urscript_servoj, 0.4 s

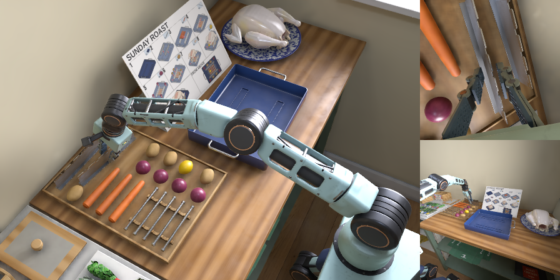R joints 4 70 27 37 -35 57 -66, 821 38 53, 36 -5 -93, 92 -12 36, 27. Torso joints 352. Base. Camera 130 609 1148, 31 -55 -78, -87 -49 0
servoj([0.0740, 1.2136, 0.4799, 0.6533, -0.6070, 0.9977, -1.1603])
rq_move(205)
set_torso([0.352])
set_base([0.000, 0.000, 0.0000])

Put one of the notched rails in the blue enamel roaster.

servoj([0.0712, 1.2277, 0.4766, 0.6472, -0.6086, 0.9867, -1.1598])
